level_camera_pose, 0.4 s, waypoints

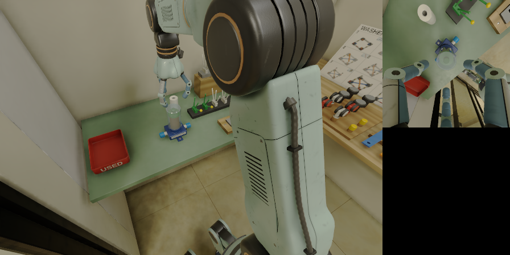R -71 383 512, 0 100 -1, 63 0 -78, 77, tips 0 -47 147, 40 23 147, -40 23 147. Camera 583, 0 73 68, 100 0 0
R482596378500600499563500422077t500500500i500500500m500500500

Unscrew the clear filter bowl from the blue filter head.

R483601378500600499563500422078i500501500m499501500
